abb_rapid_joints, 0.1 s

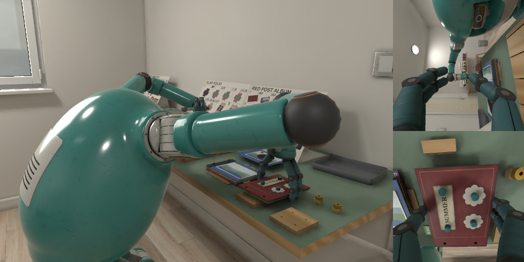R joints 108 108 -69 133 -73 86 -36, 371 -321 30, -4 1 -100, -3 -100 -1, 114, tips 0 -66 146, 12 64 147, -12 64 148. L joints 129 81 -113 97 17 87 60, 413 131 174, -55 -83 3, 6 -8 -100, 39, tips 0 29 146, 12 -28 146, -12 -28 147. Torso joints 321. Base. Camera -255 -822 378, 55 80 -24, 83 -56 0
T_ROB_R: MoveAbsJ [107.8,108.1,-68.5,133.3,-72.6,85.8,-36.5], vmax, fine, tool0;
T_ROB_R: g_MoveTo 113.5;
T_ROB_R: Set_thumb [0.0,-66.4,146.5];
T_ROB_R: Set_index [11.5,64.2,147.3];
T_ROB_R: Set_middle [-11.5,64.3,147.6];
T_ROB_L: MoveAbsJ [129.4,81.1,-112.6,97.4,17.5,87.3,60.5], vmax, fine, tool0;
T_ROB_L: g_MoveTo 39.1;
T_ROB_L: Set_thumb [0.0,28.7,145.5];
T_ROB_L: Set_index [11.5,-27.5,146.3];
T_ROB_L: Set_middle [-11.5,-27.6,146.8];
Set_torso [320.9];
Set_base [0.0,0.0,0.0];

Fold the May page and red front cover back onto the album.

T_ROB_R: MoveAbsJ [108.9,108.1,-67.3,132.5,-70.7,87.8,-36.3], vmax, fine, tool0;
T_ROB_R: g_MoveTo 98.6;
T_ROB_R: Set_thumb [0.0,-39.3,149.0];
T_ROB_R: Set_index [11.5,43.3,149.8];
T_ROB_R: Set_middle [-11.5,44.3,150.1];
T_ROB_L: g_MoveTo 38.9;
T_ROB_L: Set_thumb [0.0,29.1,145.5];
T_ROB_L: Set_index [11.5,-27.6,146.2];
T_ROB_L: Set_middle [-11.5,-27.7,146.8];
Set_base [-0.1,0.0,0.0];
